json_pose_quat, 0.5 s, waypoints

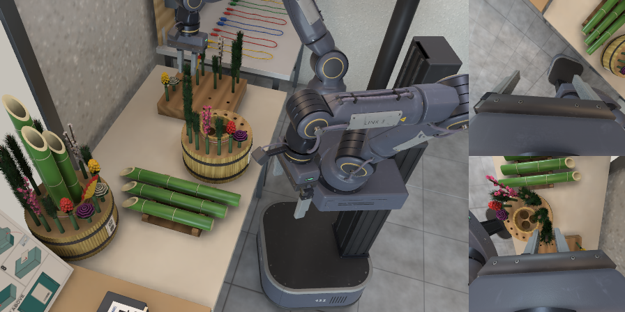R 531 -116 374, 6 16 -99, 94 -34 0, 29. L 296 404 433, 3 1 -100, 26 -97 0, 110. Base. Camera 465 936 1142, -6 -67 -74, -100 5 3
{"right": {"position": [0.531, -0.116, 0.374], "rotation": [0.049, -0.815, -0.573, -0.071], "gripper": 0.029}, "left": {"position": [0.296, 0.404, 0.433], "rotation": [0.002, -0.991, -0.130, -0.016], "gripper": 0.110}, "base": [0.000, 0.000, 0.000]}

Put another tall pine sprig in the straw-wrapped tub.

{"right": {"position": [0.527, -0.115, 0.356], "rotation": [0.050, -0.815, -0.573, -0.071], "gripper": 0.047}}
